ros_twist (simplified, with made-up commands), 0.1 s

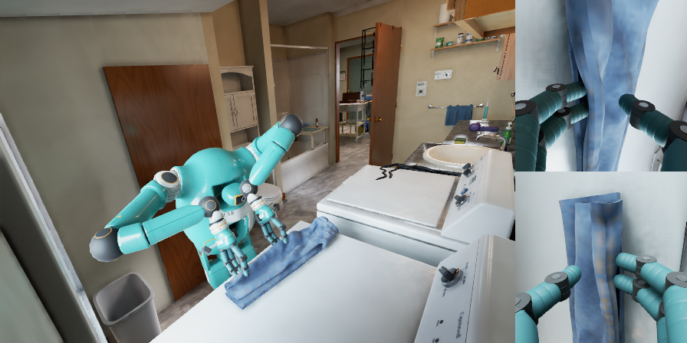R 425 -178 47, 53 5 -84, -84 -7 -54, 32, tips 0 -28 146, 12 22 147, -12 20 146. L 407 17 48, 62 6 -78, 78 5 62, 29, tips 0 26 146, 12 -21 147, -12 -18 146. Base. Camera 972 -467 598, -76 56 -34, 62 78 -11

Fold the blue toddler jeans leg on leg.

right_twist: {linear: {x: -0.014, y: -0.001, z: -0.005}, angular: {x: 0.00, y: 0.00, z: 0.00}}
right_gripper: {position: 0.022}
right_thumb: {thumb_x: 0.000, thumb_y: 0.016, thumb_z: 0.000}
right_index: {index_x: 0.000, index_y: -0.014, index_z: 0.000}
right_middle: {middle_x: 0.000, middle_y: -0.014, middle_z: 0.000}
left_twist: {linear: {x: -0.006, y: -0.003, z: -0.005}, angular: {x: 0.00, y: 0.00, z: 0.00}}
left_gripper: {position: 0.020}
left_thumb: {thumb_x: 0.000, thumb_y: -0.018, thumb_z: 0.000}
left_index: {index_x: 0.000, index_y: 0.014, index_z: 0.000}
left_middle: {middle_x: 0.000, middle_y: 0.013, middle_z: 0.000}
cmd_vel: {linear: {x: 0.000, y: 0.000}, angular: {z: 0.00}}
